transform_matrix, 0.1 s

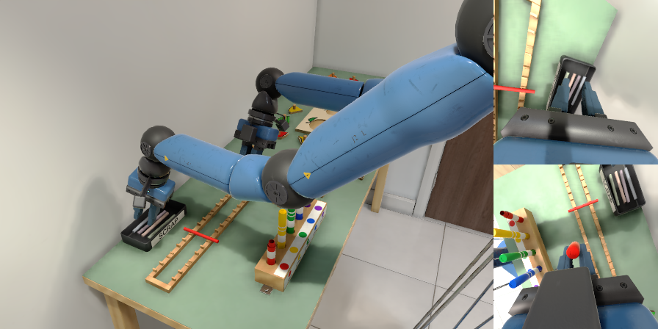R 593 151 149, -11 45 -88, 97 23 0, 17. L 676 395 82, 26 17 -95, 79 53 31, 26. Base. Camera -61 659 707, 66 -52 -54, -62 -78 -1
right matrix: -0.201 0.974 -0.108 0.593 0.861 0.228 0.454 0.151 0.466 -0.002 -0.885 0.149; gripper: 0.017
left matrix: -0.557 0.787 0.265 0.676 0.831 0.531 0.166 0.395 -0.010 0.312 -0.950 0.082; gripper: 0.026
base: 0.000 0.000 0.000

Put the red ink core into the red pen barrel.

right matrix: -0.201 0.974 -0.108 0.593 0.862 0.228 0.454 0.151 0.466 -0.002 -0.885 0.149; gripper: 0.000
left matrix: -0.787 0.586 0.193 0.647 0.612 0.781 0.122 0.366 -0.080 0.214 -0.974 0.082
